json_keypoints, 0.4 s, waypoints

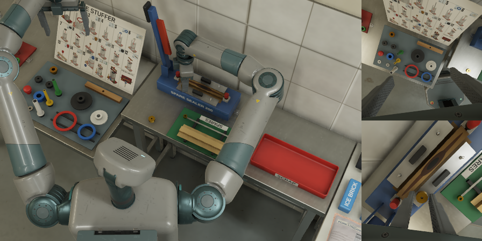R 656 -176 903, 2 3 -100, -100 -9 -3, 33. L 681 231 1192, 0 0 -100, 0 -100 0, 128. Base. Camera -488 -181 2447, 53 1 -85, 0 -100 -2
{"right": {"points": [653.3, -179.8, 1023.1, 682.6, -173.3, 903.9, 629.7, -178.1, 902.5]}, "left": {"points": [681.4, 230.6, 1312.2, 681.2, 156.8, 1192.1, 681.0, 304.8, 1192.4]}, "base": [0.0, 0.0, 0.000]}

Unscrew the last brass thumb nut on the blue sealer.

{"right": {"points": [653.2, -180.6, 1023.6, 671.3, -197.8, 903.2, 641.5, -153.8, 904.2]}, "left": {"points": [681.5, 230.5, 1312.1, 681.4, 156.7, 1192.0, 681.2, 304.7, 1192.3]}, "base": [-0.1, -0.1, 0.000]}
